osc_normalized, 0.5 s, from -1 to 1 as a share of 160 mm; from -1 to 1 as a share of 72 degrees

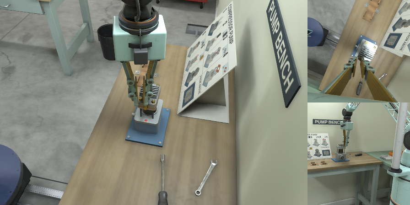R 895 125 187, 0 0 -100, 95 30 0, 15. Base. Camera 1027 -374 725, -12 67 -74, 98 20 2

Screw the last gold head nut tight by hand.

[-0.031, -0.008, 0.002, 0.000, -0.002, -0.342, 0.92, 0.000, 0.000, 0.000]
